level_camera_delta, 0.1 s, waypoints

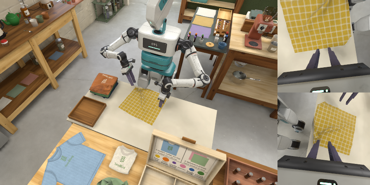R -47 1112 1047, 35 88 -31, -37 -17 -91, 36. L 185 1142 840, -6 100 4, 50 0 86, 36. Base. Camera 2018, 0 76 64, 100 0 0

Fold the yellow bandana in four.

R497502496502501502510 L500501500500500500510 B500500500
